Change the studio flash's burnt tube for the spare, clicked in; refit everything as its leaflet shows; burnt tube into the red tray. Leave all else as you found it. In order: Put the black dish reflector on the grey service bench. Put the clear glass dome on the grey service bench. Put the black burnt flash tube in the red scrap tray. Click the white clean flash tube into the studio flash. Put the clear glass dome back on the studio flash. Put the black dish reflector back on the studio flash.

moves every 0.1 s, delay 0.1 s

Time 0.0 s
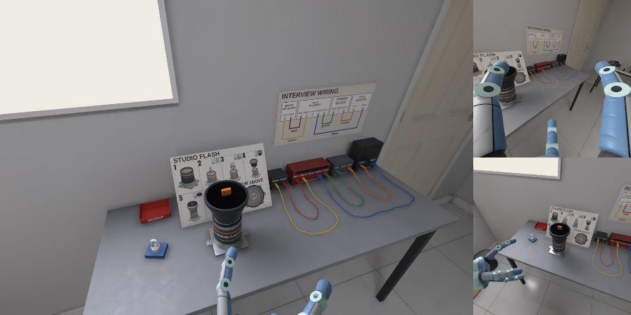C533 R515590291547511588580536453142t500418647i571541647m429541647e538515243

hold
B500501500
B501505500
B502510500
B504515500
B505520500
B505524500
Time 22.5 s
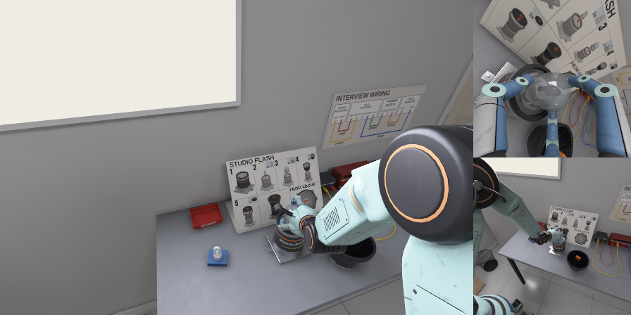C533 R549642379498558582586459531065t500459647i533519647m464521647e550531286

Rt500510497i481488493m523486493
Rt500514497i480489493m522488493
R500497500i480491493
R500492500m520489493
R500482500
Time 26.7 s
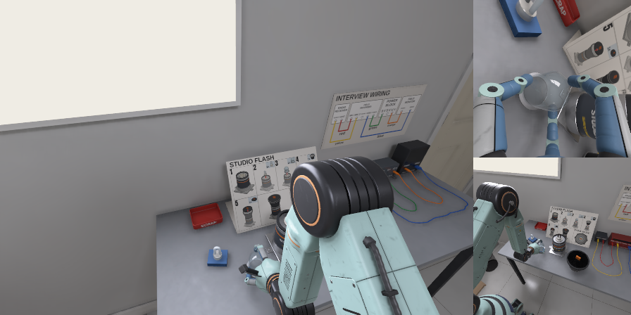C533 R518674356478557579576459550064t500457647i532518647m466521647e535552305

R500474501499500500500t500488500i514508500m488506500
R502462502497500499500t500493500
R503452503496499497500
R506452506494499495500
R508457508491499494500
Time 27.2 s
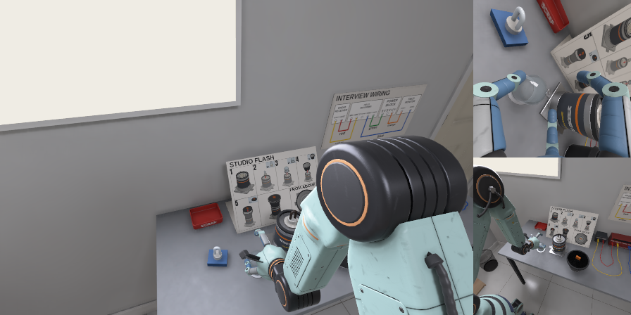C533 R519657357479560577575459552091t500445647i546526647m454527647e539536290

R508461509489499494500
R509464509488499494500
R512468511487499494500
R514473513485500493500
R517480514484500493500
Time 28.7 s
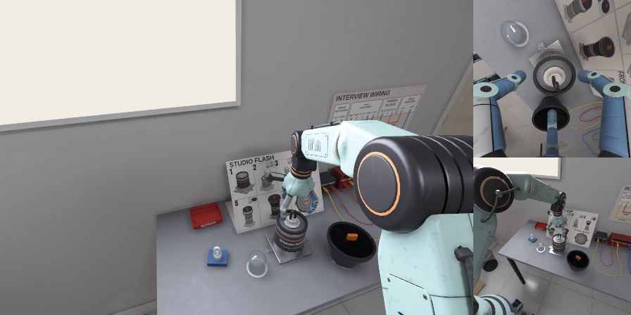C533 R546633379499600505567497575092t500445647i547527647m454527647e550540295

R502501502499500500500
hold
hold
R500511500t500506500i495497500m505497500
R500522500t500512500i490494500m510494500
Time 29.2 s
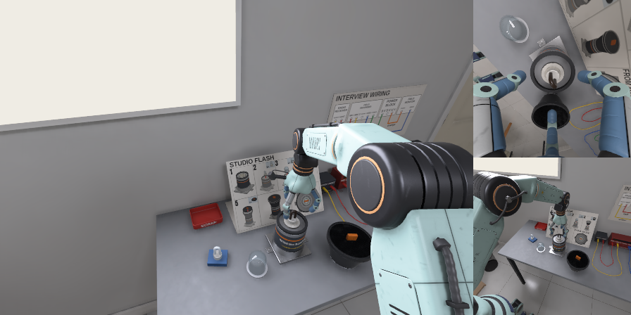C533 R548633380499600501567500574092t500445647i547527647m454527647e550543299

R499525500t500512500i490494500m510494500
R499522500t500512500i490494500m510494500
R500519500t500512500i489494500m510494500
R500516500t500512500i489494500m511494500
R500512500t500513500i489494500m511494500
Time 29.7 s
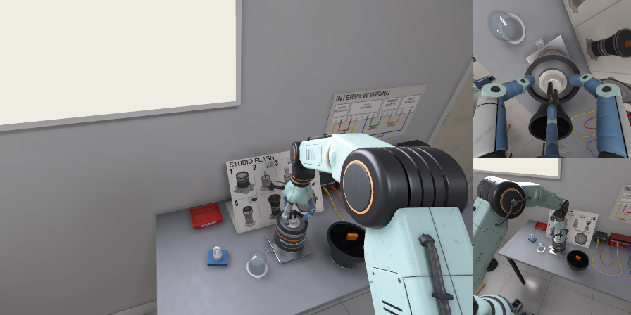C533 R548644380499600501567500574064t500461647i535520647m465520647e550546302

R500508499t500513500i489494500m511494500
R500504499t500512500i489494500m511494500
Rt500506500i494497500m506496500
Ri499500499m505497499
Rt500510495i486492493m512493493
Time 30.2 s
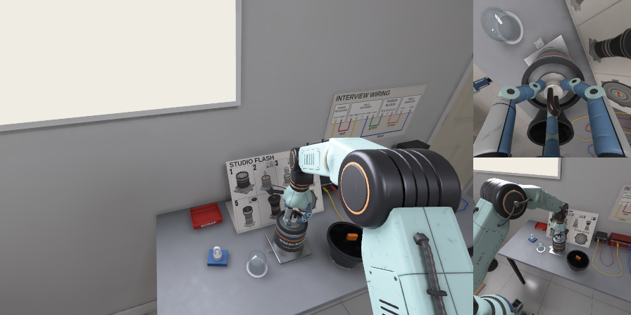C533 R548649380499600501567500574029t500480647i521512648m480512648e550548303

Rt500519490i475485485m523486486
Rt500519490i474485485m523486486
Rm523487486
hold
R500498500
R500497500
R500494500t500519490i474485484m524486485
R500491500t500522488i471484481m527485482
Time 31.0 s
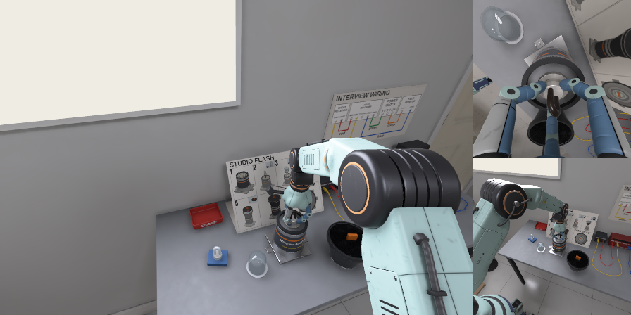C533 R548648380499600501567500574025t500481646i519511647m482511646e550548303

R500492500t500521489i472484483m526486484
R500494500t500518491i475486486m523487487
R500494500m523487486
R500491500i475486485
R500483500
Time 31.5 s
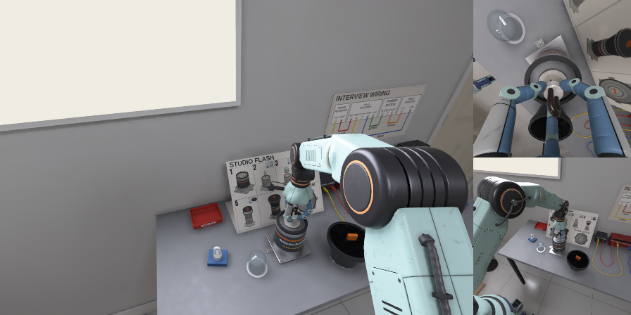C533 R548644380499600501567500574025t500482646i519511647m482510646e550546302

R500477500
R500479500
R500484500
R500491500499500500500
hold
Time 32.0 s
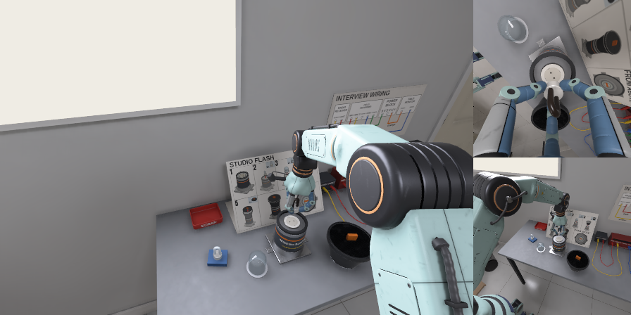C533 R548634380499600501567500574025t500482646i519511647m482510646e550543299

hold
R490500505503499498500
R478499510506499496500
R466499514509499495500
R458499518512498495500
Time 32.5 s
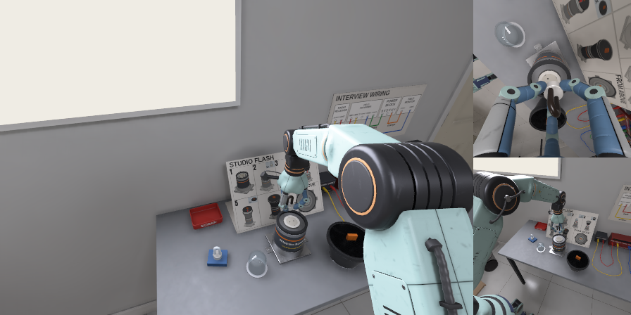C533 R542634383503600506566494575025t500482646i519511647m482510646e548543299

R453499519514498496500t500519490i474485484m525487485
R453499519514498497500t500522488i471483481m528486482
R454498519514498499500t500524486i469481478m531484479
R454498520514498500500t500525486i467481477m532483478
R454499520515498501500
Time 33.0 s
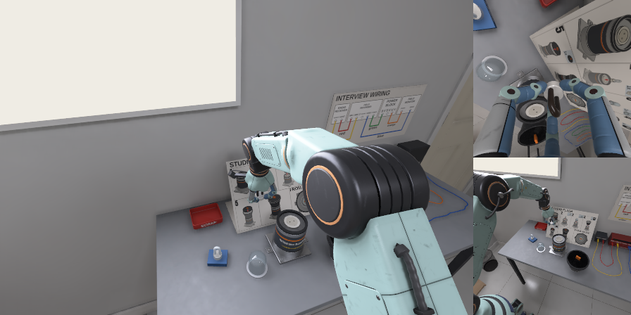C533 R517633394508595531563471573025t500482646i519511647m482511646e536544298

R455500519515498503500
R456501519514497504500
R455502520514497505500
R456507519513498507500
R457513519512498508500
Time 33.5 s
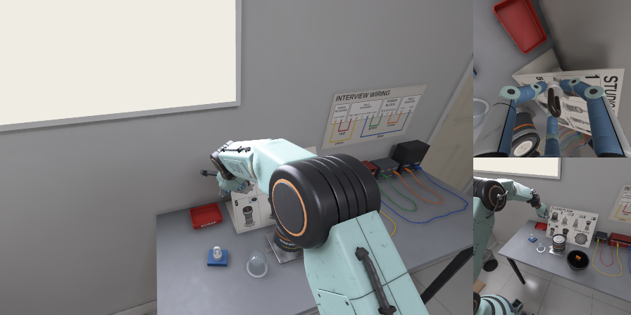C533 R492633406501584554562458566025t500482646i519511647m482511646e526549299

R460522518511497508500
R464530516509497508500
R470536513507497508500
R475541512505497509500
R479543511504498509500
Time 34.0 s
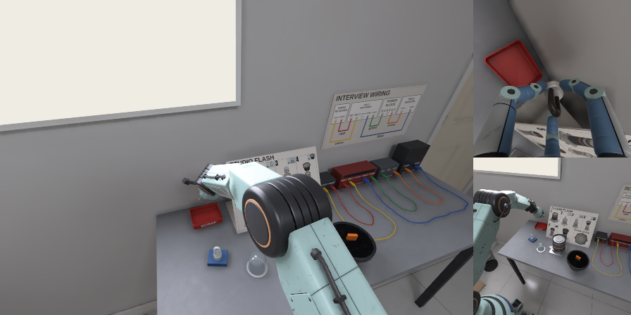C533 R471648414486574566566457562025t500482646i519511647m482511646e517562305

R481543510503498508500
R484537508502497507500
R490526506502498506500
R497513504
R500505501t500522488i469483480m529485481
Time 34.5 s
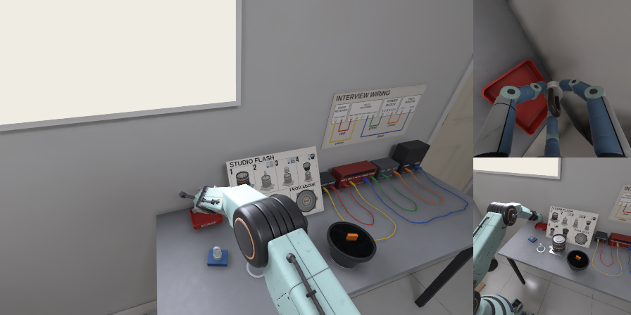C533 R462666419475569568569463562025t500482646i519511647m482511646e513578311

Rt500517491i475486485m523488486
hold
hold
hold
R501510500
R502519500500500501500
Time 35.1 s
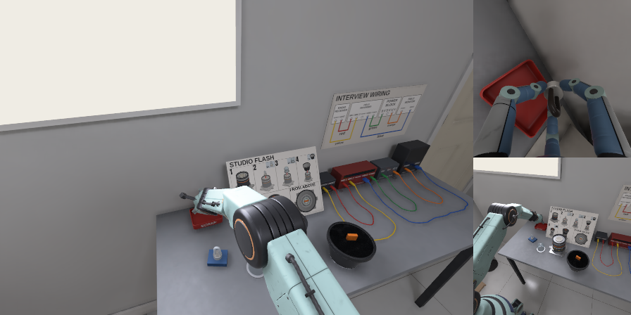C533 R462667419475568569569463562025t500482646i519511647m482511646e513579311

R502522500
R502519500
R502516500
R501514499
R501510499
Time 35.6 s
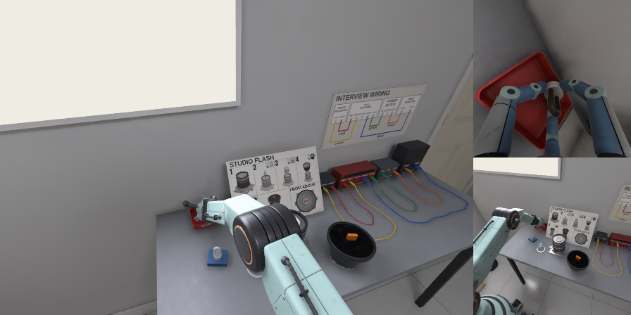C533 R463677419474568568569464562025t500482646i519511647m482511646e513586313

R500508500
hold
hold
hold
R500499500t500513494i480489490m519491490
R500498500t500504498i493496497m507497497
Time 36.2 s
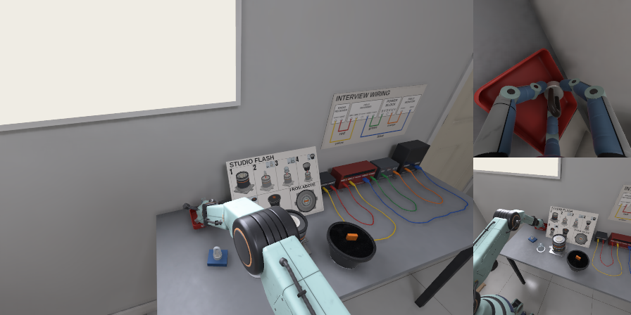C533 R463680419474568569569464562025t500482646i519511647m482511646e513588314

R500496500t500499500i501500500m499500500
R500493500t500497500i503502500m497501500
R500490500t500496500i504502500m496502500
R500487500500501500500t500482500i514508499m486508500
R500486499499504501500t500473500i520512500m478513500
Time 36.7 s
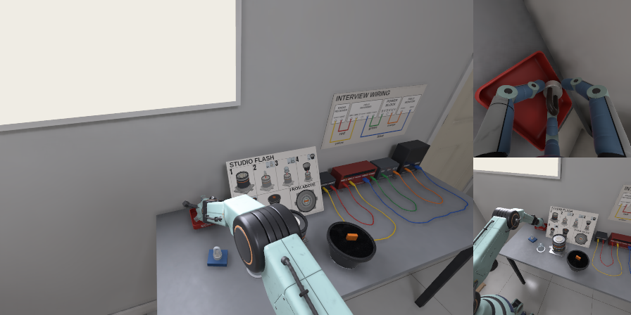C533 R463676419474568569569463562035t500477646i523513647m478513647e513586313

R500483500498507503500t500478500i516510500m483510500
R500477500498511506500t500489500
R500472499498514507500
R500471497496516507500
R501474495495516508500
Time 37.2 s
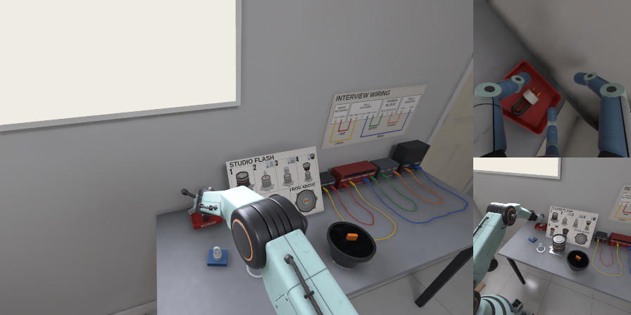C533 R464664418481568570583473549079t500452647i541524647m459524647e512578311

R502479490494515508500
R504484486493515507500
R506489482491515506500
R508494478490515505500
R508497475490514504500
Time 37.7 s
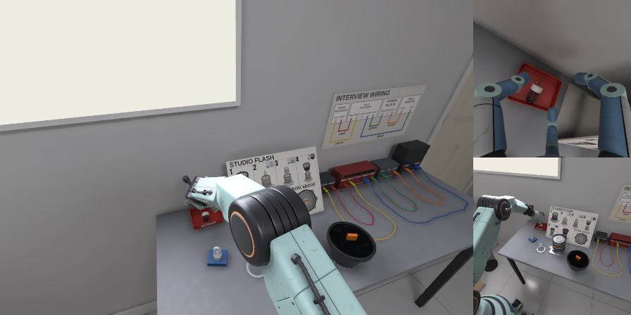C533 R466655411491576564596490525080t500452647i541524647m459524647e512569306

R508499474489513504500
R509500473488514504500
R509500473488514504500
R509500473488514504500
R509501474488513504500
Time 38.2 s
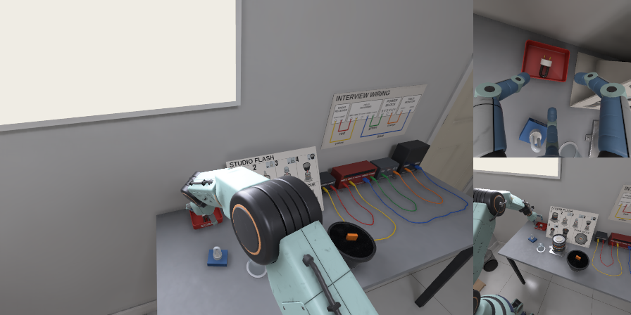C533 R471655396499587549600501500080t500452647i541524647m459524647e513561302

R509501475488513504500
R510502475488514504500
R509502475488514503500
R509504475488513503500
R509506477488513503500
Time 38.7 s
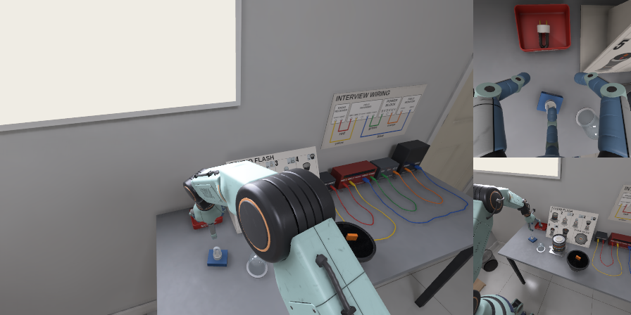C533 R476657381502596528596505474080t500452647i541524647m459524647e515556300

R508507478487513503500
R508509478487513503500
R508510479487513502500
R506508483489510502500
R504505489492507502500
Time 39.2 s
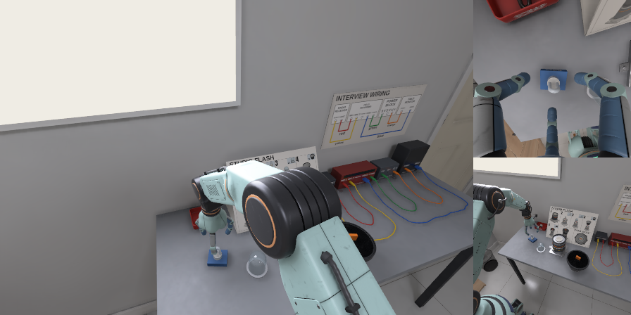C533 R480661368501600505587502451080t500452647i541524647m459524647e517555301

R502503494
hold
hold
hold
R501515499t500512500i490494500m510494500
R501528498
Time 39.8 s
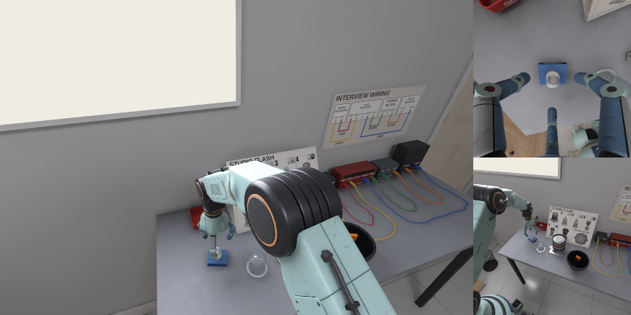C533 R481662366500600500585500447080t500452647i541524647m459524647e518556301

R500531498500499500500t500512500i489494500m510494500
R500525498t500513500i489493500m511494500
R500519499500499500500t500513500i489493500m511494500
R501513499t500513500i489493500m511494500
R500506500t500511500i489493500m511493500
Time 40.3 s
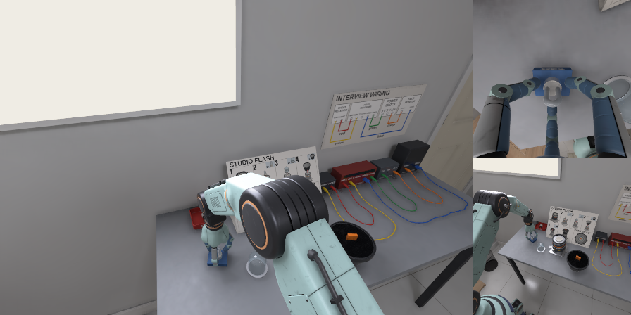C533 R481676365500600500585500448042t500472647i526515647m474515647e516563305

R500502500t500506500i494497500m505497500
Rt500500499i499499499
Rt500511495i485491492m513492493
Rt500520489i475485484m524486485
Rt500528485i466481476m532482477
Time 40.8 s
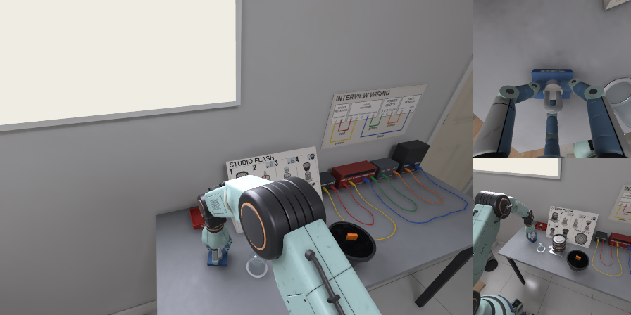C533 R481678365500600500586500448027t500480647i519511647m482510647e516564305

Rt500521489i473485483m525486484
Rt500519491i475485485m523487486
R500497500
R500494500
R500492500
R500488500
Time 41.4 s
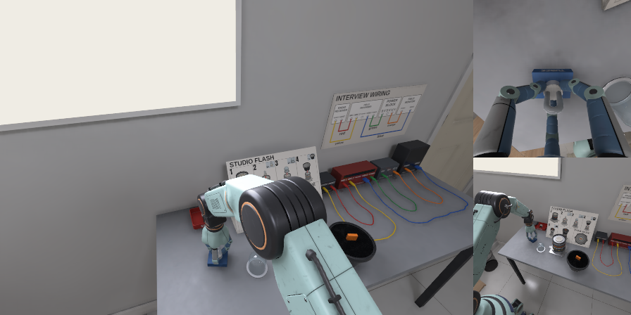C533 R481677365500600500586500448025t500481646i519511647m482510646e516563305

R500478500
R500471500
R500474500
R500481500
R499490501
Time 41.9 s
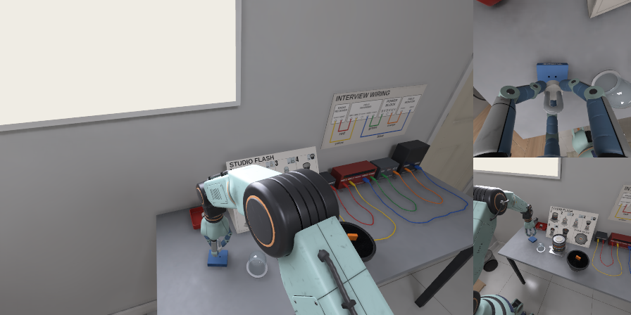C533 R481665365500600500586500448025t500481646i519511647m482511646e518557302

R500497500
R500500500
hold
R501498500
R504490501500499500500
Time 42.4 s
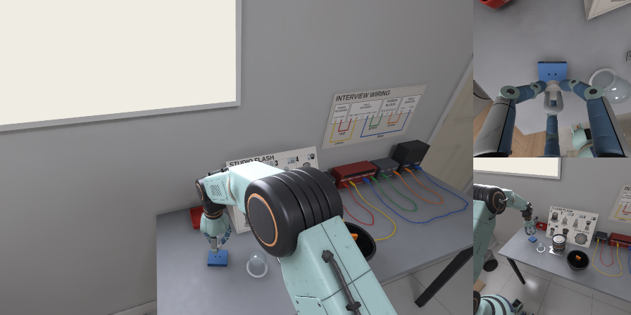C533 R481663365500600500586500448025t500481646i519511647m482511646e518556301

R509480502500498500500
R515467504500497500500
R520458505500496500500
R525456506500495500500
R529459506500494499500t500520490i474484484m525486484
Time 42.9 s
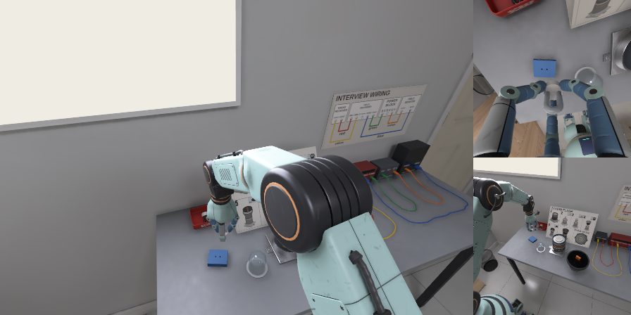C533 R489647367500600500588501453025t500481646i519511647m482510646e523549298

R536467508500494499500
R542477510500495500500
R547487511499495500500t500519491i475485485m524487486
R549495511499495500500
R550499511500495500500
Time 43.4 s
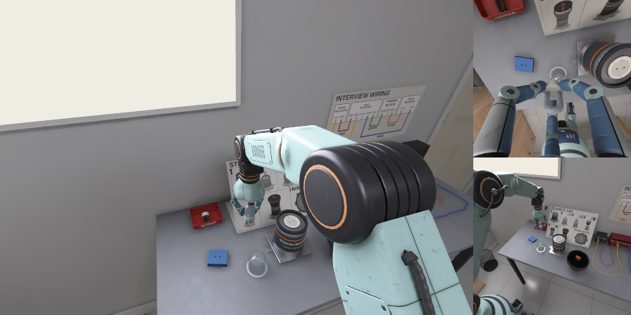C533 R511633372500600500593501463025t500481646i519511647m482511646e534541295

R550500511500495500500
R550500511500495499500
R549501511500495499500
R548503510500495500500
R543505509501495500500
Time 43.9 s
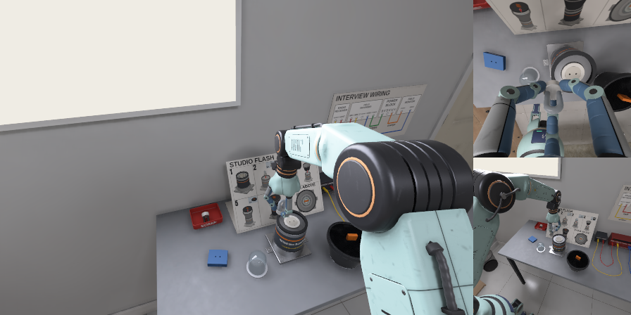C533 R538634378499600500596501472025t500481646i519511647m482511646e545541297

R527509506501496499500
R510513502500498499500
R501509500i474486485m523487486
R499503500
hold
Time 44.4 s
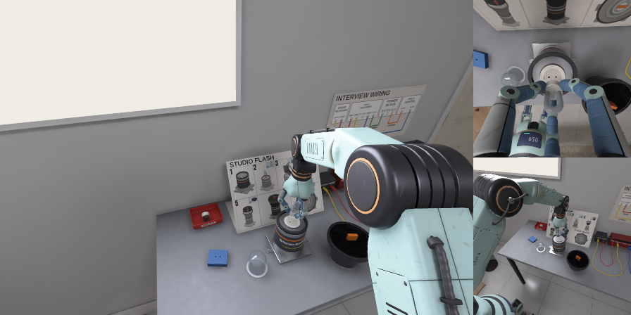C533 R548638380500600501597500476025t500481646i519511647m482511646e550544300

hold
R500503500
R500507500
R499512501
R499514501501501500500
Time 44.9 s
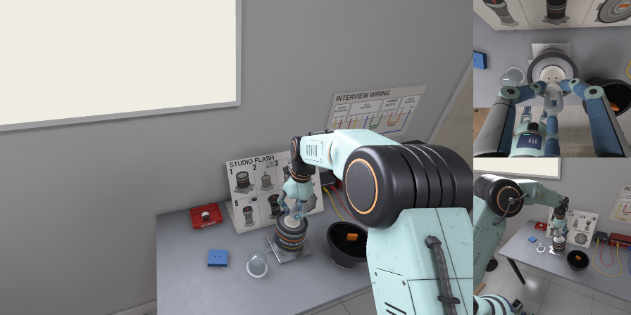C533 R548640380500600501597500476025t500481646i519511647m482511646e550544300

R499513500
R500509500
R500506500
R500505500
R500504500
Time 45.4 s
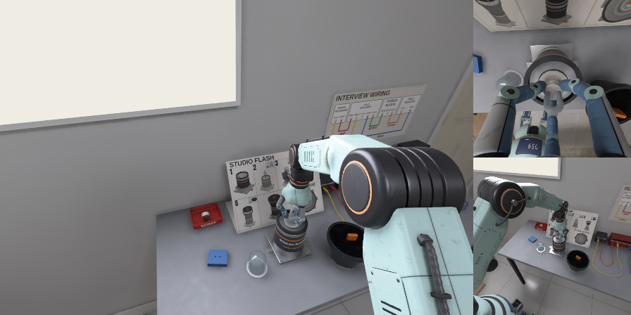C533 R547646381500600502597501476025t500481646i519511647m482511646e550546302

R500502500
hold
R500500500
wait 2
R500502500
R500503500
R500505500
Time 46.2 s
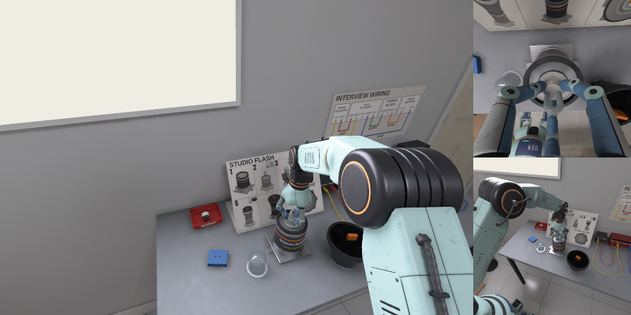C533 R548647381500600502597501475025t500481646i519511647m482511646e550547302

R500507500
R500508500
R500510500t500521489i472484482m527485483
R500513500t500524487i469482479m529484480
R500516500t500526485i467481476m531481477
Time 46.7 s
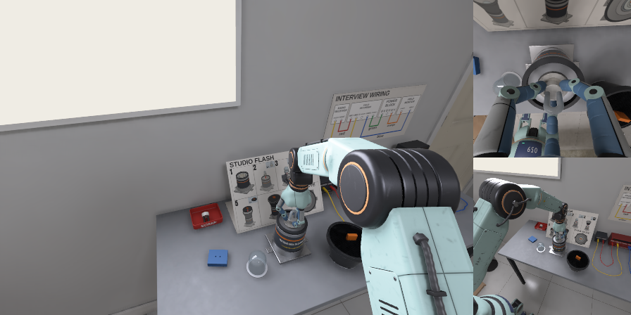C532 R548648381500600502597501475025t500481646i519511647m482511646e550548304

R500516500
R500517500i467481477m531482479
hold
R500517499
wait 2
R500514500
R500511500
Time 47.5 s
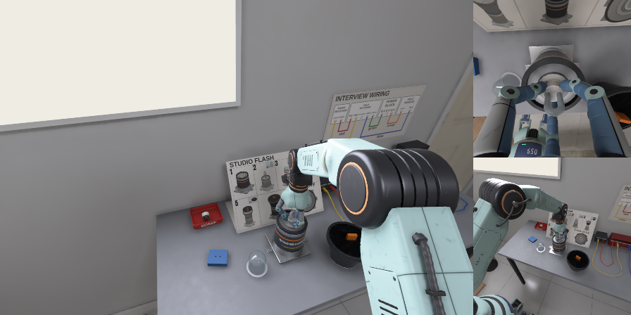C532 R547649382500600503597501475024t500482645i519511646m483511645e550548304

R500507500
R500502500
R500499500
R500498500
R500498500t500523488i469482480m529483481
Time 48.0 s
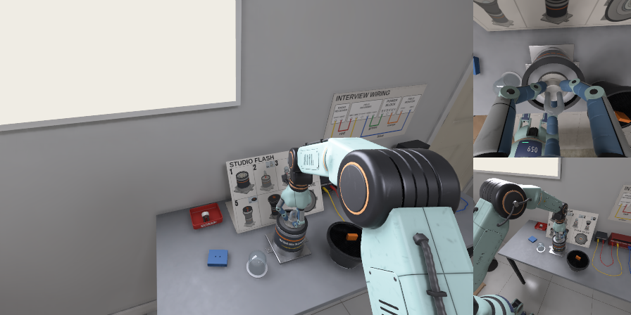C533 R547649381500600502597501475025t500482646i519511646m482511646e550547303

Rt500519490i474484484m525485485
Rt500522488i471483481m528483482
Rt500525486i468481478m530482479
Rt500520490i474484484m525485485
Rt500507497i490494496m509495496
Rt500499500i501500500m499500500
R500495500t500497500i503502500m497502500
R500490500t500495500i504502500m496502500
R500482499t500482499i514508499m486508499
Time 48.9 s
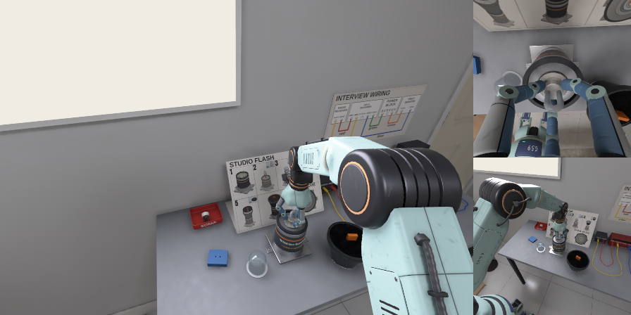C533 R548647381500600502597501476031t500479646i521513647m479512647e550547303

R499476499500499500500t500472500i522513500m477513500
R496469497503497500500t500465500i529517499m470517500
R492467493506494500500t500470500i529516499m470517500
R488474489510491500500t500480500i520511499
R486486487512489500500t500488500
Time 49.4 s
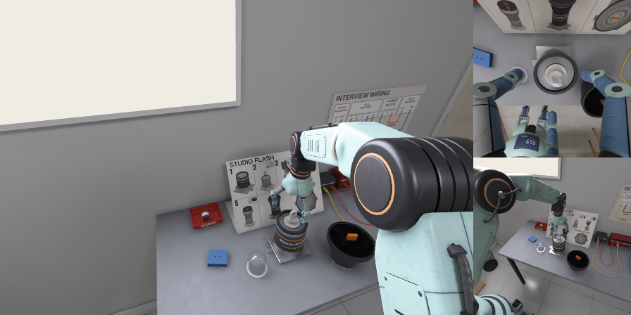C533 R546634379500600507598502480103t500441647i551530647m449530647e549539295

R485494486513488500500
R484497486513488500500
R484499486513488499500
R483501486513487499500
R483504485513487499500
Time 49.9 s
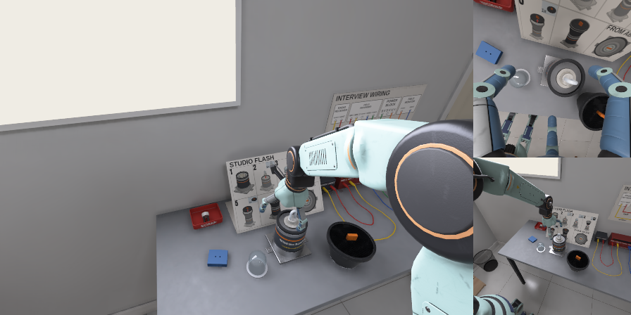C533 R537629372496594533600502506126t500429647i561535646m439536647e547527279

R483506485513488498500
R484507485512488498500
R484508485512487498500
R484510486513488497500
R484512486513488497500
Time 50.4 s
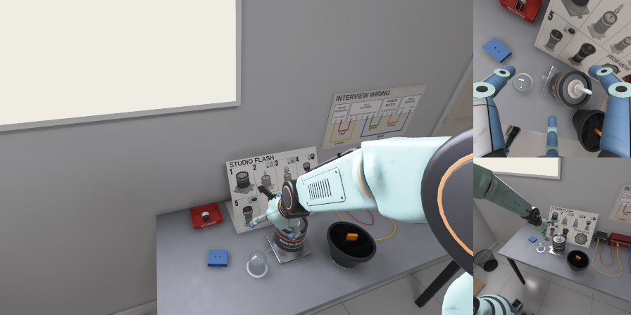C533 R528633364489584553596494529126t500429647i561535646m439536647e547522270

R484515487513488497500
R486518489513488496500
R488522490513489495500
R491525492513489494500
R493529493513489494500
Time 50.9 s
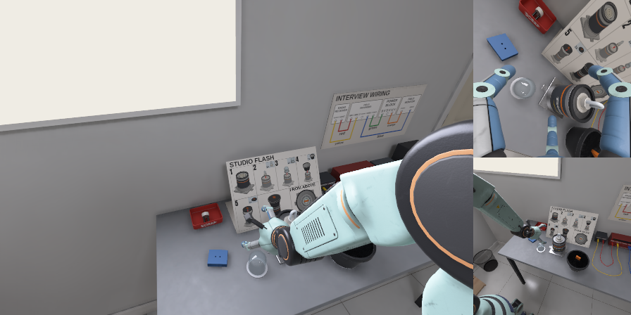C533 R521642358482570569586477545126t500429647i561535646m438536647e544523272

R494530495513490494500
R496526496511493494500
R497518497508495496500
R499509498
hold
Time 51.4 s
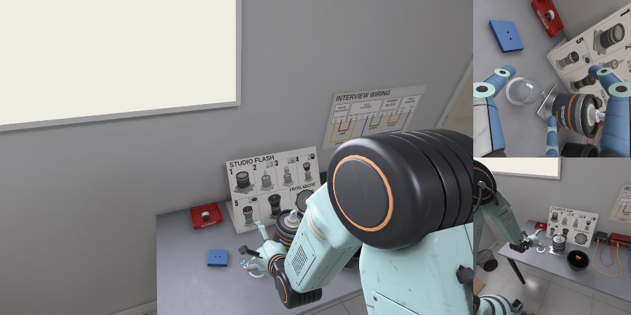C533 R518655356478558579576459551126t500429647i561535646m438536647e539534288

hold
hold
R500515500t500513500i489494500m510494500
R500528500
R500531501t500511500i489494500m510494500
R501527501i489494500m510494500
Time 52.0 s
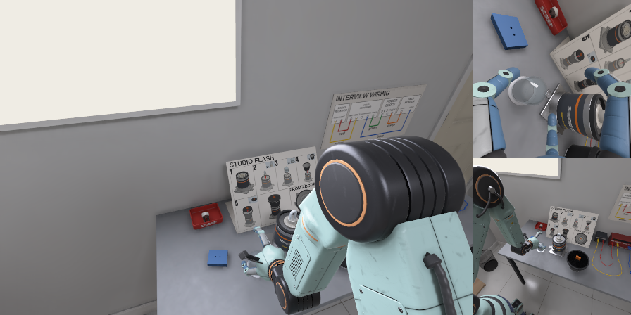C533 R518661356478558579576459551108t500438647i553531646m446531647e537540294

R501524500t500503500i489494500m510494500
R501520500t500504500i489494500m510494500
R500515500t500507500i490494500m510494500
R500511500t500509500i490494500m510494500
R500506499t500509500i490494500m510494500
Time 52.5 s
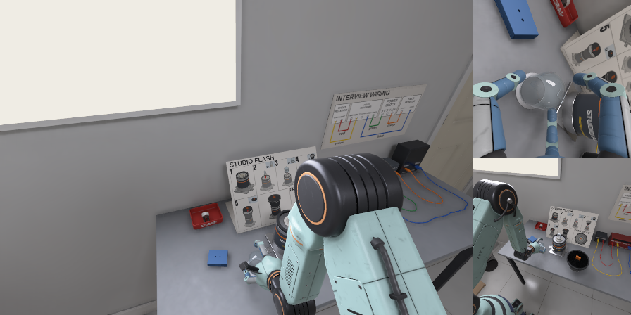C533 R518673357478558579576459551081t500446647i538523646m460523647e535551304

Rt500511500i496497500m505497500
Rt500512500i501500500m501500500
Rt500502499i496498499m504498499
Rt500505498i488493496m512492496
Rt500510497i481489493m519487493
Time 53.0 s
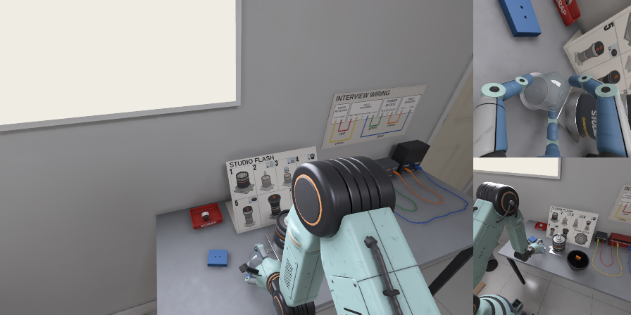C533 R519675357478558579576459551065t500458647i533519647m466521647e535553305

Rt500514497i480490493m521488493
Ri481491494m520489494
R500498500
R500494500i481492494
R500487501
